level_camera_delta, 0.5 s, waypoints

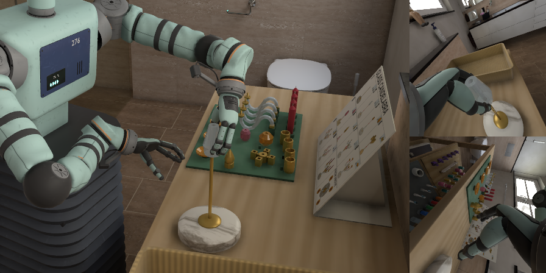R -72 735 1180, 73 58 -36, 48 -7 87, 79, tips 13 -7 104, 18 84 106, 3 86 105. L 34 577 1017, -33 94 -9, -29 -1 96, 33, tips 12 -13 104, 20 -58 105, 5 -59 105. Base. Camera 818, 1 48 88, 100 -2 0

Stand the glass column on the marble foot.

R500500500500500500501t500499500i500502500m500500500 L500508500500500500485t501478495i499511497m500510496 B500500500
